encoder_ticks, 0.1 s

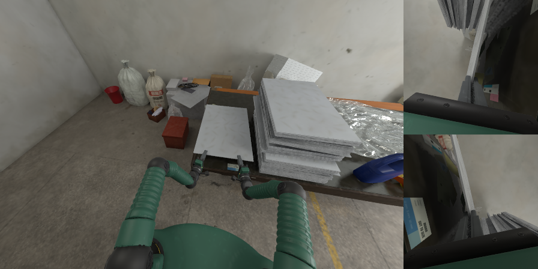R joints 19 93 20 84 -31 -73 75, 697 -141 98, 97 23 -6, 6 0 100, 4. L joints 15 94 24 85 -25 -75 69, 693 105 98, 98 -19 -6, -7 0 -100, 4. Torso joints 733. Base. Camera 114 16 939, 66 14 -74, 20 -98 0
2260,3102,2279,3006,1700,1213,2900,4,2222,3114,2322,3020,1767,1191,2834,4,733,0,0,2048

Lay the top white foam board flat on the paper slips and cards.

2264,3137,2265,2951,1680,1228,2927,0,2198,3154,2330,2964,1775,1208,2835,0,733,0,0,2048
